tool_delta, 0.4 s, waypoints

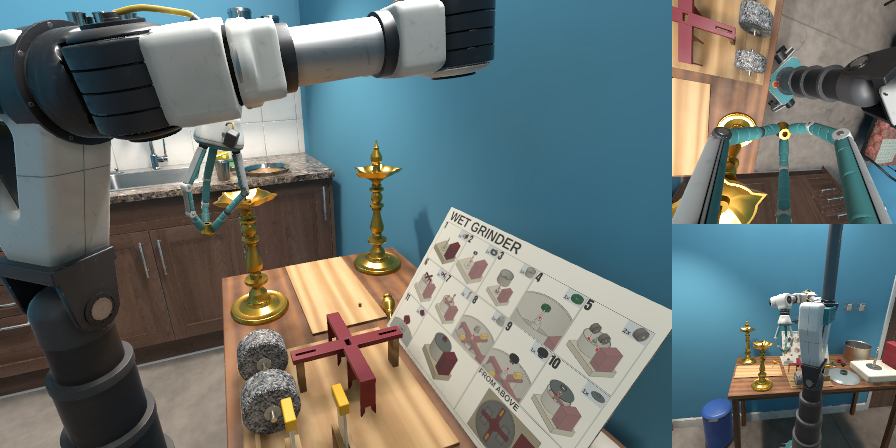R -252 223 637, -27 96 -9, -96 -27 3, 14, tips 0 -13 198, 12 7 199, -12 7 199. Base. Camera 509, -2 35 94, 100 5 0

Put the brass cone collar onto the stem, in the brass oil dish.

R439505424503499499487t500511496i481491492m518491492 B500500500
